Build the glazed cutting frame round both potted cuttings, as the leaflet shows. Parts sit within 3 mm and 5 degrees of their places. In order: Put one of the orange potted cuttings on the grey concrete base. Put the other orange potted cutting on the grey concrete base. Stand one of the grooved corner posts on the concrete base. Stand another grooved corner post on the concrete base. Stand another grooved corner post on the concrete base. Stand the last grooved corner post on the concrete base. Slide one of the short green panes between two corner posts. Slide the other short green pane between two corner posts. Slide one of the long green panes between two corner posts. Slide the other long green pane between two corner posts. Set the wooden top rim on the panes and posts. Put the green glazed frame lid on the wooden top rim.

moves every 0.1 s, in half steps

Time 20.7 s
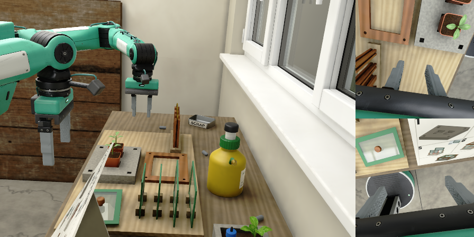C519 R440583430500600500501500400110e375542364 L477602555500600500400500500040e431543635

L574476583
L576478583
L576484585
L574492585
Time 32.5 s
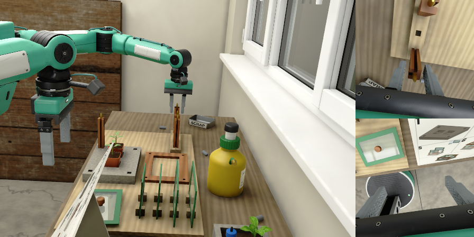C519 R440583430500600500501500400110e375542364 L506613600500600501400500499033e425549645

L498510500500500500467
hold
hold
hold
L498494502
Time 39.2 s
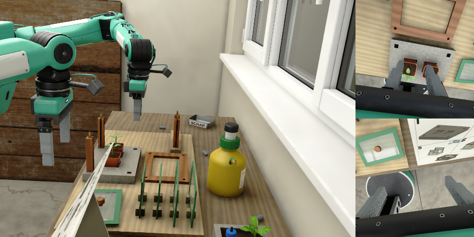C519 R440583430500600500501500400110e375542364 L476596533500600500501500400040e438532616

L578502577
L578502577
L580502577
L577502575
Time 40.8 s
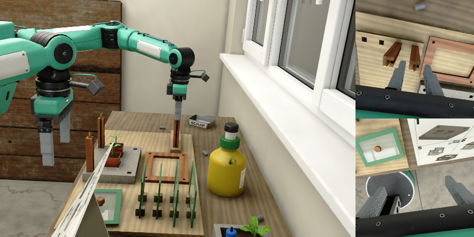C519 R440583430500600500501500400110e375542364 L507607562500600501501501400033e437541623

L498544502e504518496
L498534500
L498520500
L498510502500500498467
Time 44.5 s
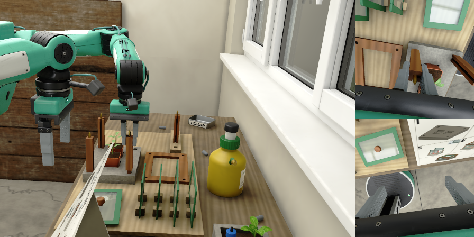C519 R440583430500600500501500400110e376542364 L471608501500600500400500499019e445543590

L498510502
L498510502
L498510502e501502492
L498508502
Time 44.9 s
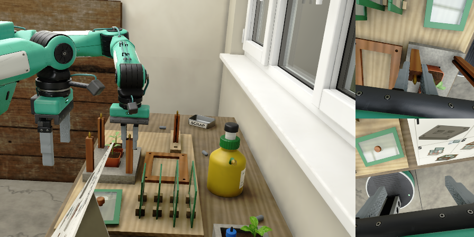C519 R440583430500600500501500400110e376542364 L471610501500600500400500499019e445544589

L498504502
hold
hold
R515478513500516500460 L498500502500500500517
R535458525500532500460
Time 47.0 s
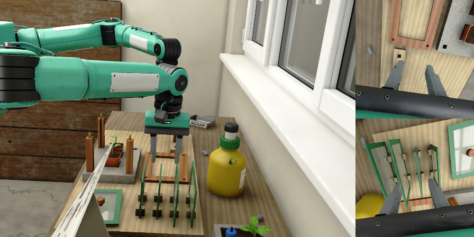C519 R498602465500600500400500500050e429537404 L496597553500600500400500499040e436539625

L546502598
L541500589
L531502569e493504515
L521506548
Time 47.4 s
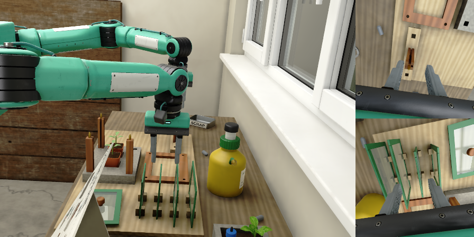C519 R498602465501600500400501500050e429537404 L505598572500600500400500499040e433541631

L510502525
hold
L498498500
hold
hold
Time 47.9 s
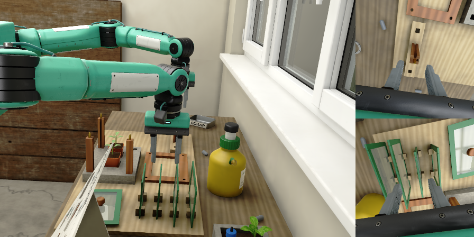C519 R498602465501600500400501500050e429537404 L507598575500600500400500499040e433541632

hold
hold
R498496500
hold
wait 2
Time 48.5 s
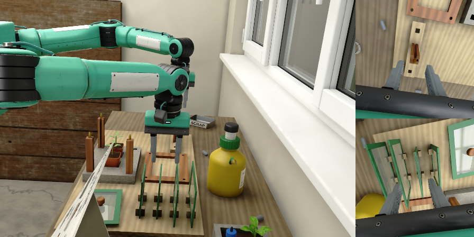C519 R498602465501600500400501500050e428536404 L507598575500600500400500499040e433541632

L498518500500500500493
L498538500
L498552500
L498550502
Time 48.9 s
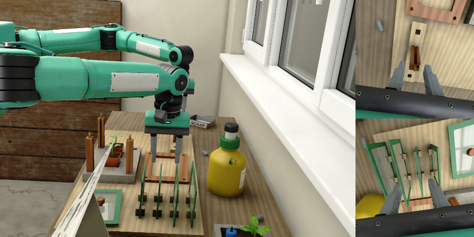C519 R499602465501600500400501500050e428536404 L507607575500600500400500499033e433544632

R496498500 L498544500
L498534500
L498520500e503508494
L498510500
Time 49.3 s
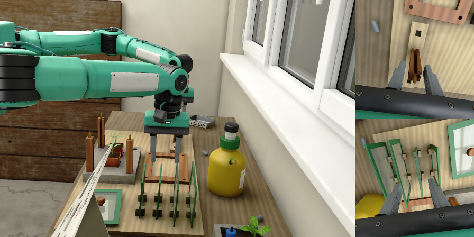C519 R498602465501600500400501500050e428536404 L507613575500600500400500499033e433548632

hold
hold
L498498500500500500467
hold
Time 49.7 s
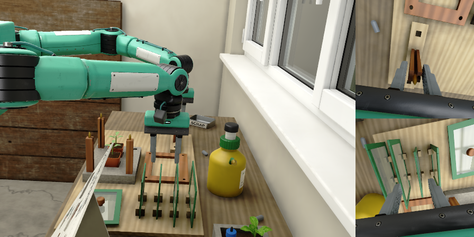C519 R498602465501600500400501500050e428536404 L507614575500600500400500499019e433548632

hold
hold
L498494500
L496472502
L494450499
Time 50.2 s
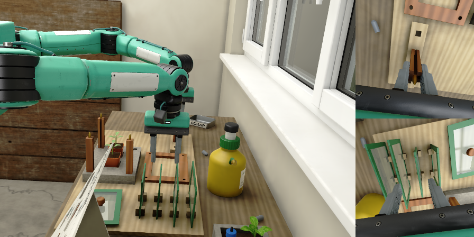C519 R498602465501600500400501500050e428536404 L507612575500600500400500499019e433547632

L474442480
L450450461
L433466446e496478502
L422484439e498484500
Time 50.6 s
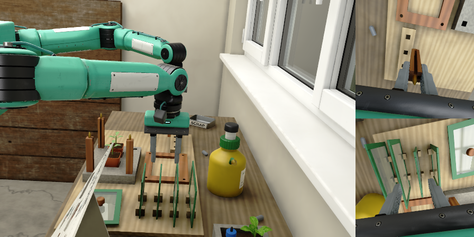C519 R498602465501600500400501500050e428536404 L498602568500600500400500499019e432542634

L420492437e502492496
L420494437e505494489
L422492437e507490485
L424494439
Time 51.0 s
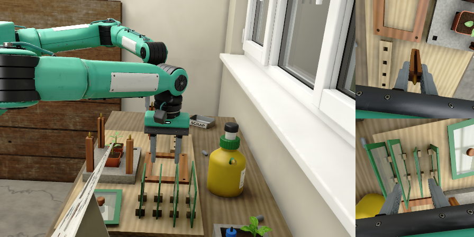C519 R498602465501600500400501500050e428537404 L482601555501600500400501499019e432539633

L433500448
L446512461
L470520477
L487522491
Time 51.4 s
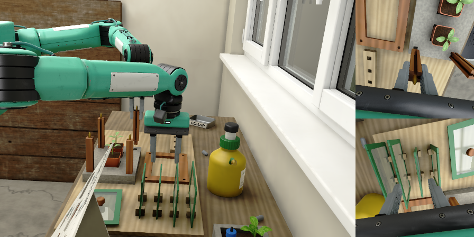C519 R498602465501600500400501500050e428536404 L471603546500600500400500499019e433540630

L496514498
hold
hold
hold
L498500502
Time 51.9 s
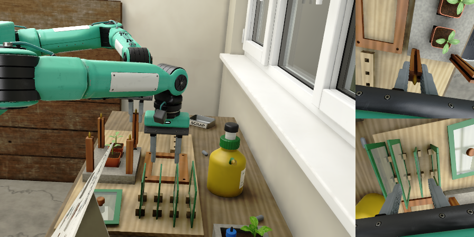C519 R498602465501600500400501500050e428536404 L471605545500600500400500499019e434541630

L498502504
L498504504
L498506502
L498510502
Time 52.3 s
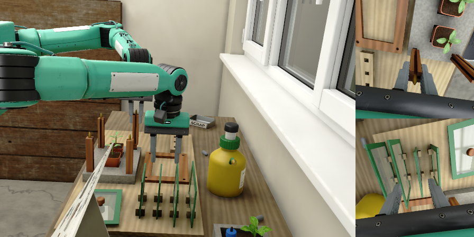C519 R498602465501600500400501500050e428536404 L471606546500600500400500499019e434542631

L498510500
L498510500
L498510500
L498510502
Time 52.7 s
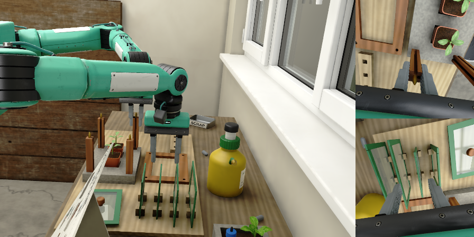C519 R498602465501600500400501500050e428536404 L471609546500600500400500499019e434543631

L498510502
L498510500
hold
hold
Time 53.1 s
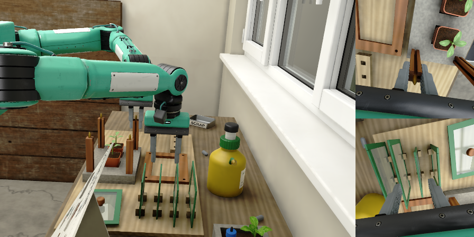C519 R498602465501600500400501500050e428536404 L471611546500600500400500499019e434544630

hold
R488514501500500500476 L498498500500500500517
R480532500
R478544500
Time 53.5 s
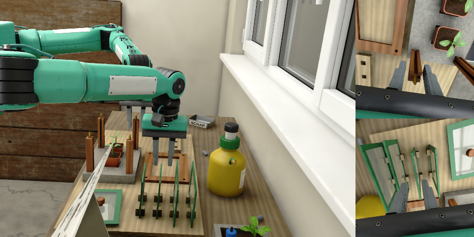C519 R496605465500600500400500500026e428538403 L471611546500600500400500499036e434544630

R484546500 L498494500
R490544501 L498474502
R496534500 L496448504e496470500
R496520500e507508507 L491424513
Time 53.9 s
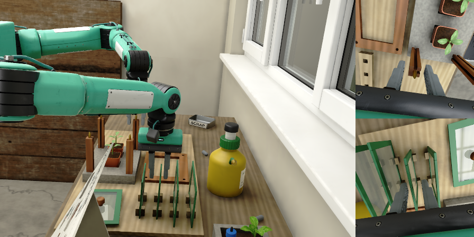C519 R495614465500600500400500500026e428542402 L471606546500600500400500499036e433541631

R496508500500502500474e502500504 L482414526500500500534
R498500502 L469430553
L459452576
L454464589
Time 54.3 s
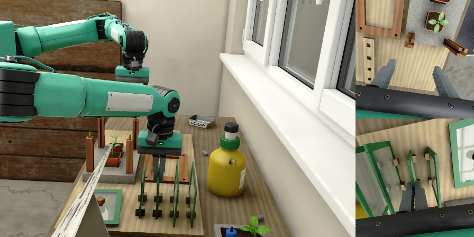C519 R495616465501600500400501501003e428542402 L465591556500600500400500499070e426535641

R496494500 L452466589
R496472500 L450468589
R496444500500498500500 L450466587e430494569
R492420505500486500500 L450464589
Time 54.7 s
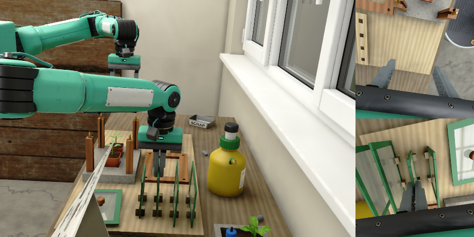C519 R495611465501600500400501500003e428540402 L456585575500600500400500499070e412534657

R487406511500470500500 L450464587
R480406518500456500500 L454466585
R474412523498444500500e497460508 L456470583
R466426527498440500500 L461474572
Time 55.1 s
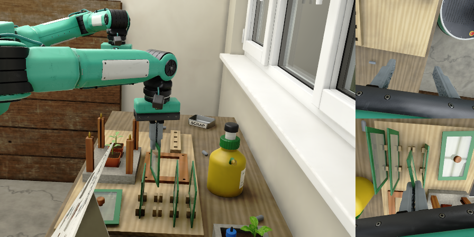C519 R491592468501600500405501470003e426532402 L446578593500600500400500499070e395535670

R459436536500438500500 L467476557502500500500
R448450545500438500500 L476482540
R441460552500438500500 L483486528
R435468556500440500500
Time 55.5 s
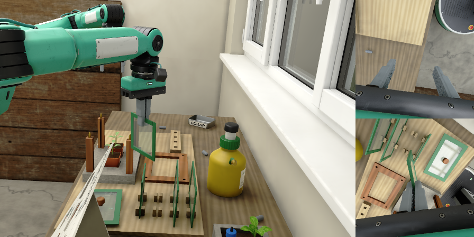C519 R481581478502600500428501431003e425527403 L441574603500600500400500499070e385537675

R433470557500440502500e508486517 L496496504
R431470557500438502500e508482521
R433470559500438502500e510484523
R435472556500442500500e512488525
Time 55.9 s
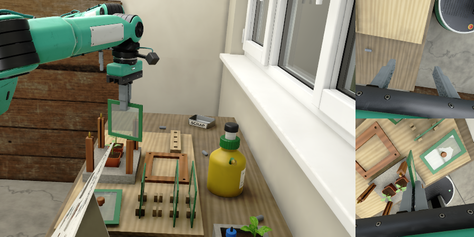C519 R467575490501600500465500406003e427524406 L440574604500600501400500499070e385537675

R441476552500446500500e515490527
R449490539500456502500e512494523
R463502530500468502500e512502517
R479516516500482500500
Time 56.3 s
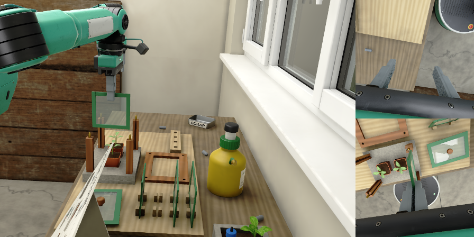C519 R457572500501600499497499400003e429522411 L440574604500600501400500499070e385537675

R490522505
R496516498
hold
R498500498
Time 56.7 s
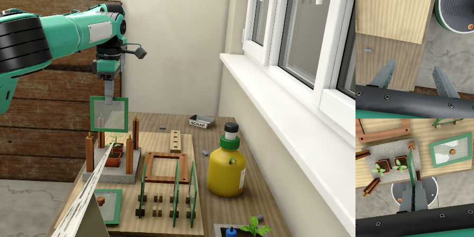C519 R456576500501600499500499400003e430524411 L440574603500600501400500499070e385537675

hold
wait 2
R498498496 L498498496
hold
L498498496
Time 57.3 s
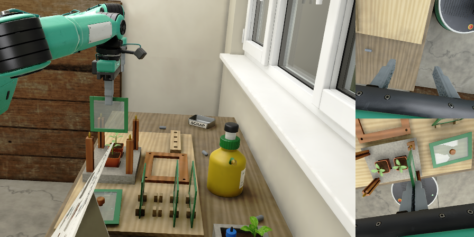C519 R456576500501600499500499400003e430524411 L440574603500600501400500499070e385537675

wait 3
R500500498
R502502496
R500506498
R498508498
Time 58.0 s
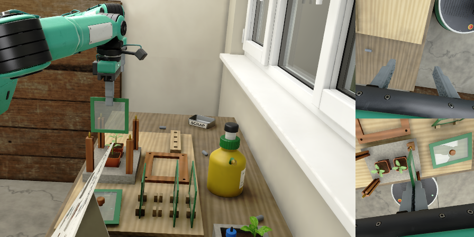C519 R456576500501600499500499400003e430524411 L440574603500600501400500499070e385537675

R498510498
R498510498
R498510498
R498510498
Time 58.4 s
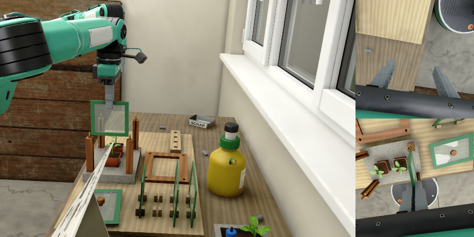C519 R456579500501600499500499400003e430526411 L440574603500600501400500499070e385537675

R498510498
R498510498
R498510498
R498510498
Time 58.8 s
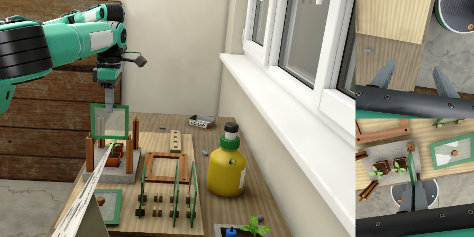C519 R456581500501600499500499400003e431527411 L440574603500600501400500499070e385537675

R498506498
R498502498
hold
hold
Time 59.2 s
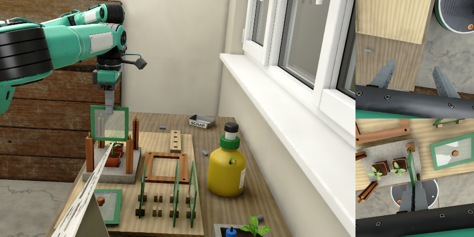C519 R456583500501600499500499400003e431527411 L440574603500600501400500499070e385537675

R498520498
R498542498
R498554498e506524499
R498554498e506522499
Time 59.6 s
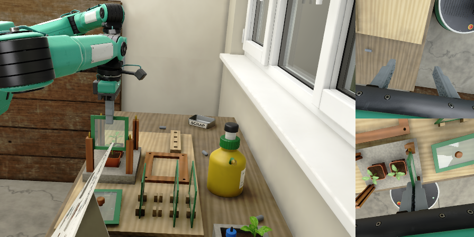C519 R456591500501600499500499400003e432531411 L440574603500600501400500499070e385537675

R498554498502500500500e506526499
R496556498
R498552498
R498548498
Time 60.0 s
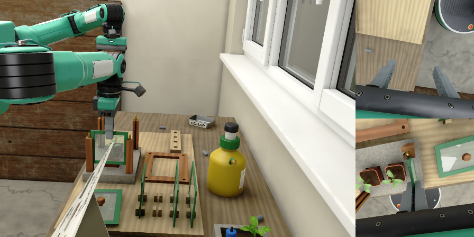C519 R456603500501600500500500400003e433536411 L440574603500600501400500499070e385537675

R498536498
R498526498
R498514498
R498508498500500500517
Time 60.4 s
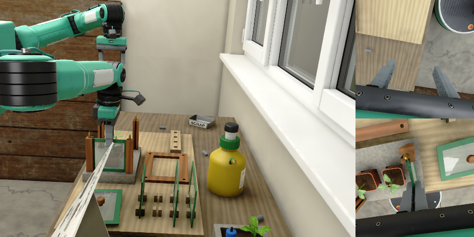C519 R456608500501600500500500400006e433540411 L440574603500600501400500499070e385537675

hold
hold
hold
R498494498
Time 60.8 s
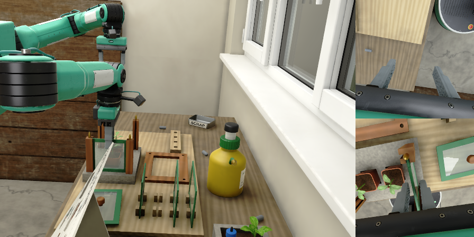C519 R456609500501600500500500400020e434540411 L440574603500600501400500499070e385537675

R500470498
R504446496500504500500
R512438483500522500500
R523444470500542500530e485470485
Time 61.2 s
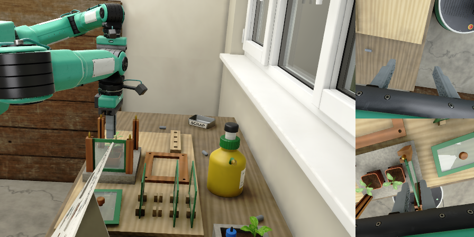C519 R458599498501600500489500401020e432536410 L440574603500600501400500499070e385537675

R532460457500556500500e482478480
R538474452500562500500e482486476
R541494448500566498500
R543506448500566498500
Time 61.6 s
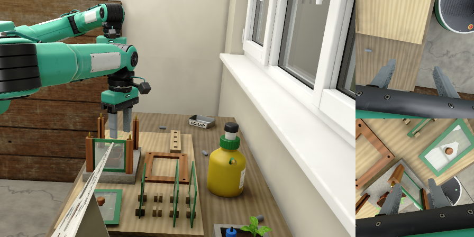C519 R467595488501600500446500416050e428533404 L440574603500600501400500499070e385537675

R541514448500564500500
R541514448500564500500
R543516446500564500500
R543514448500564498500e491504487
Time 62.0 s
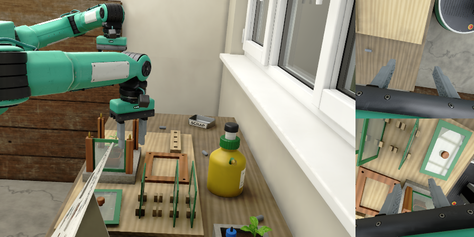C519 R476598477500600500414500450050e425535400 L440574603500600501400500499070e385537675

R539514450500562498500e493502491
R538512452500558500500e495506492
R532510459500550500500e497508494
R525508467500540500500e498504496
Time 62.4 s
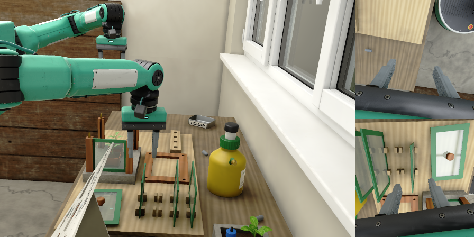C519 R484601468500600500401500488050e424536398 L440574603500600501400500499070e385537675

R518506476500528498500
R512504483500520498500
hold
R500498496500504500500
